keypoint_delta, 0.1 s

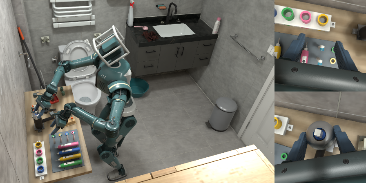R -582 1364 1268, -46 76 -45, -70 0 71, 53. L -430 1324 1108, -57 80 -19, -28 2 96, 60. Base. Camera 1492, 6 65 76, 100 -9 0

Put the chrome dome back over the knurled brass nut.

R501511501493501507507501493 L500500500 B500500500
